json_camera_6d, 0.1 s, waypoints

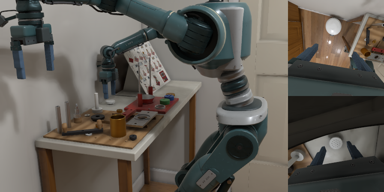R -169 -8 1617, 2 96 26, 36 -25 90, 68. L -292 -70 892, 3 97 26, 36 -25 90, 110. Base. Camera 455, -3 -97 -26
{"right": {"position": [-0.169, -0.008, 1.617], "rotation": [-0.931, -0.073, 0.357, 0.363, -0.252, 0.897], "gripper": 0.068}, "left": {"position": [-0.292, -0.070, 0.892], "rotation": [-0.933, -0.066, 0.353, 0.358, -0.252, 0.899], "gripper": 0.110}, "base": [0.000, 0.000, 0.000]}

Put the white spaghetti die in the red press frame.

{"right": {"position": [-0.168, 0.016, 1.623], "rotation": [-0.931, -0.076, 0.358, 0.365, -0.253, 0.896], "gripper": 0.068}, "left": {"position": [-0.292, -0.070, 0.892], "rotation": [-0.933, -0.066, 0.353, 0.358, -0.252, 0.899], "gripper": 0.110}, "base": [0.000, 0.000, 0.001]}
